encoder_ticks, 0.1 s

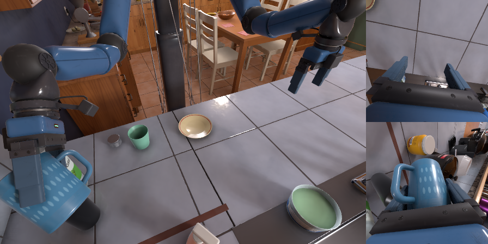R joints 26 46 67 12 -67 61, 771 -511 276, 72 -14 -68, 69 10 71, 91. L joints 0 49 66 0 -115 0, 683 215 237, 0 0 -100, 0 100 0, 94. Torso joints 760. Camera 989 -322 559, -68 23 -70, 37 93 -5
2349,2566,2811,2187,1287,2746,91,2048,2608,2796,2048,739,2048,94,760

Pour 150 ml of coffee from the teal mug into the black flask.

2361,2551,2832,2235,1301,2752,76,2048,2606,2801,2048,737,2048,94,760
